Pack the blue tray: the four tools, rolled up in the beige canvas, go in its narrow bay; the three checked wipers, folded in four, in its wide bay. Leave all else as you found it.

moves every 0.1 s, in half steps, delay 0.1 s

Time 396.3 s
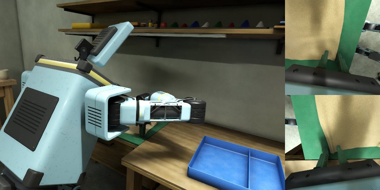C516 R502629491501600504531495595021e555567434 L454629516503600504439505421022e395575566

R503502507 L506504508
R503504507500500500495 L505504507500500500494
R504504509 L505504507
R503504507500500500495 L504504505500500500495
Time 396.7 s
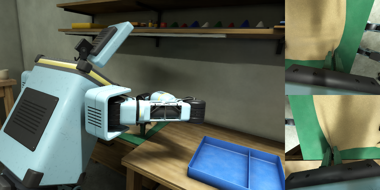C516 R503629493501600504531496595008e555567434 L455629517503600504439505421006e395575566

R504502509 L505504507
L505504507
hold
R502504504
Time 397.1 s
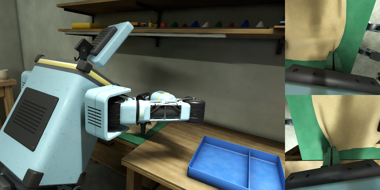C516 R503629494501600504531496595003e555567435 L455629518503600504439505421002e395575566

L502502504
hold
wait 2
R498492501503508503500 L500490504498492496500
R498478501505518507500 L497478508495484493500
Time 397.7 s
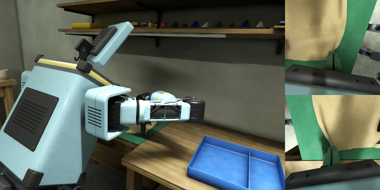C516 R503629494501600505533495594003e555567434 L455628518504600504441505420002e394575566

R497468499507524510500 L495470509494480492500
R496466502507524510500 L497466508493482490500
R499460507507516510500 L499460513493488490500
R503456512505506511500 L501456519493496490500
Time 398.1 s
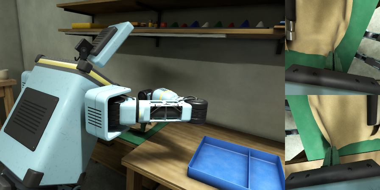C516 R502621494494599510548494587003e555565430 L455621521512599500452505413002e388573568

R507454517505500511500 L504454520493500490500
R509454520507498510500 L504454520494500492500
R509456522507500510500 L506456524494500492500
R511458526504500509500 L509458527494500492500
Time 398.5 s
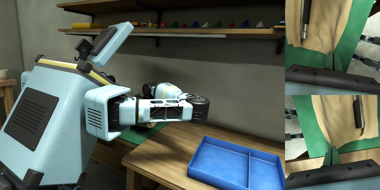C516 R504610499486598515549494587003e556562427 L456610525519598495452505412002e382570570

R512462528502500510500 L511462530492500492500
R513466531500500511500 L511466532493500494500
R517468534499500509500 L515468535493500494500
R517472536499500509500e497486519 L517472536491500495500
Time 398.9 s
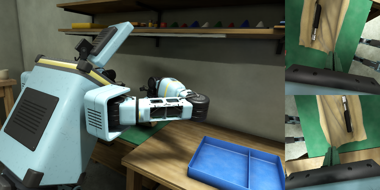C516 R507603505479597515549497587003e555560430 L458602532524597490452503412002e378568571

R518474538499500509500 L518474538492500497500
R521478539499500507500 L517478541492500497500e498492501
R522482541499500507500 L520482542494500496500e500492500
R522486541499500507500 L521486543495500498500e500496500
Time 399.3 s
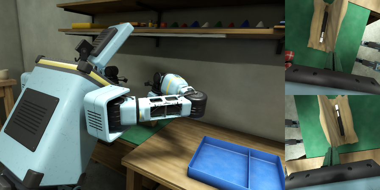C516 R511598514472595514548501587003e554559436 L462597541526595484452498413002e377567571

R521490539 L519488540495500498500
R521492535500502504500 L517492536495500498500
R516494528 L514494529496498500500
R510496519499500503500 L511496521
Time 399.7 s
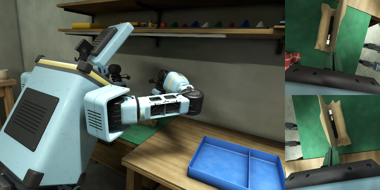C516 R515595522469594514549504587003e553559441 L467595549528594479452495413002e379567571

R507498510 L505498511500500500500
hold
L498500501
hold
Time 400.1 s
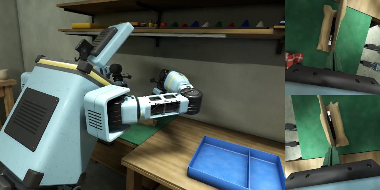C516 R516595524468594513548504587003e552559443 L467595550528594479452495413002e379567571

hold
R510504513496500502500 L506502515496500502500
R518506527493500503500 L514504529495500504500
R522510536493500503500 L521508539493500505500
R523510538493500503500 L522510543493500505500
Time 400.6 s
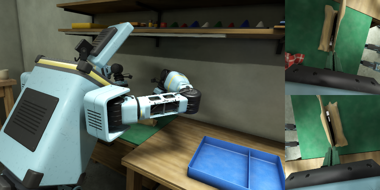C516 R518596528466594510548508587003e551559448 L470596554526594477451492413002e383567570

R524514537491500504500 L522512543493500505500
R524516537491500504500e478498546 L522516541493500505500
R522522536490500502500 L521522539492500506500
R521524535489500500500 L518526538492500508500
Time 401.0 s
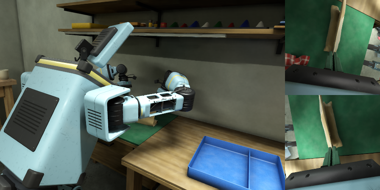C516 R523599536463593504547516587003e546560459 L475598564523593471452485414002e390568568

R520530531487500501500 L517532534491500510500
R519532529487500501500 L516534532491500510500
R518536527487500501500 L515538531493500509500
R515536524487500501500 L514540527493500509500
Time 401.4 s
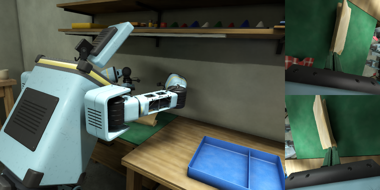C516 R527606543461592495547524585003e538563471 L479605571517592464453475415002e400570565

R512540519487500501500 L512542523491500510500
R511542515487498501500 L508546518492500512500
R509544511489498500500 L505550513496502510500
R505546507489498500500 L501550508495502509500
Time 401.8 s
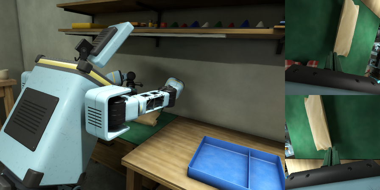C516 R529615547459590486545533583003e526567483 L481615575510590458454466418002e411572559

R502542499492498497500 L498546501497502508500
R498540494494498496500 L497544497500502506500
R500532494497500497500 L498536494502502506500
R500522496 L496526495
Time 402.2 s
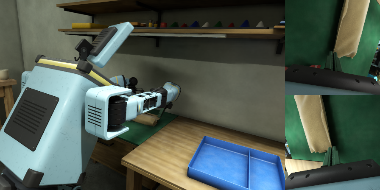C516 R529624547461590480545537581003e521571487 L481625575505590456455463419002e415575556

R501512497499500498500 L497512499
L498504501
hold
hold
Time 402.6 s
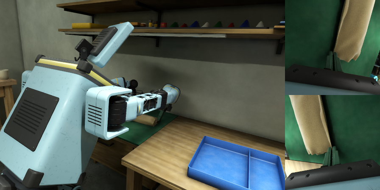C516 R529627547461590480545538581003e521572487 L481627575504590457455463419002e415576556

hold
hold
R503500507506498493514 L501502502509502501514
R506502515513498486512 L502502506519502499512e474494520
R509500516516498482500e544486466 L506502508523502497500
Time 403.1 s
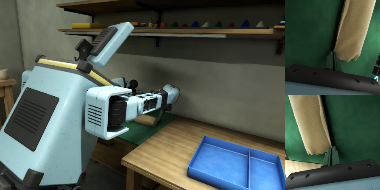C516 R530627548465592482546533582014e525572484 L481627575504592461454467418011e412576558

R506500515516498482503e536484472 L507502510523502497500
R507500517515498483500e524486475 L510502513523502497503
R510500518515500483500 L509502516523502497500
R510500519515500485500 L510500518522502495500
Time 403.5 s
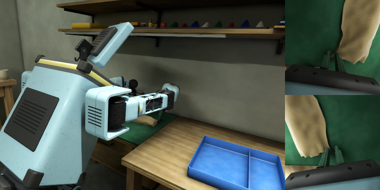C516 R531627551478597493548517586018e531569479 L483628578505597478452483414017e409574560

R511498521515498485500 L513498521522500495500
R510492519513498486500 L510492519520500496500
R509486516512500488500 L509486516516500496500
R507482510509500492503 L505482511511500495503
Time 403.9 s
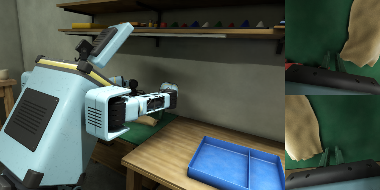C516 R534626555489599503549502587018e533567476 L485627582508599493452498412017e407572561

R505480502507500495500 L500480504507500497500
R503478501506500498500 L499478503
R502480499504500498500 L498480501504500498500
R500490500502500499500 L500490500
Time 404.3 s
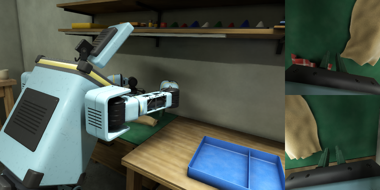C516 R534622556493599509548496587021e535564474 L485622583511599498452503412020e405570562

R500498500
hold
hold
hold
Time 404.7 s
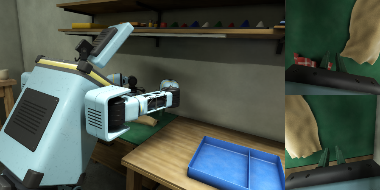C516 R535621556493599509549495587021e535564474 L485621583511599499452505412020e405570562

hold
hold
hold
R497498499500500500512 L497496499500500500503
R487488495497500497500 L490486498498500501500
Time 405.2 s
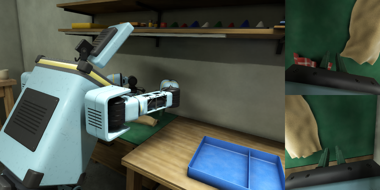C516 R534621556493599509548495587023e536564474 L485621583511599499452504412023e405570562

R471476488494500496531 L479472496498500501505
R454466483491500493500 L465460495497500503500
R444462480490500491521e493464503 L456454493495500504503e466474517
R435470480491500493500 L446458495495500504500e449472519
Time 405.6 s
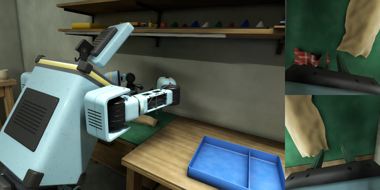C516 R525614553498600503548498587067e535559474 L478613582509600497452502412031e399566565

R433480480494500496510 L434468498e438482522
R431494481 L426478499
R432498483500500500509 L422484500
R435502484 L424490500
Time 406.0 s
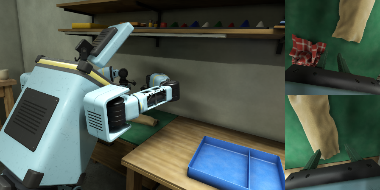C516 R510612548501600500549499587086e534556474 L462608582508600496452501412031e383564570

R437502485499500503506 L430488499498502501503
R447504488 L442490501
R457504490500500500503 L452494501
R468502492e492492508 L465496500
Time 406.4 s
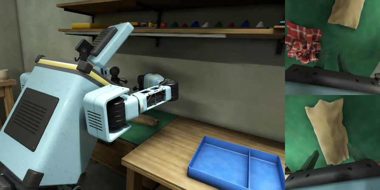C516 R498612545500600500549500587095e533556476 L449605582508600496451500413034e370564571

R475500493 L474496500
L487498499
L496500500
hold
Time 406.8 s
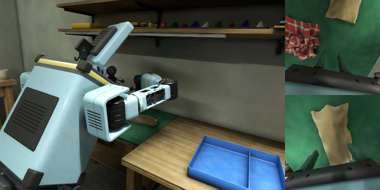C516 R495613545500600500549499587095e532555476 L445605582508600495451500413034e366564571

R500500500
R500502500
R500516500
R500530500
R500538500
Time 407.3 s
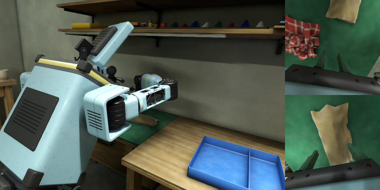C516 R495615544500600500549500587095e532557477 L445605582508600495451500413034e366564571

R499540503
R499542503
R501538502
R500532500499500503500
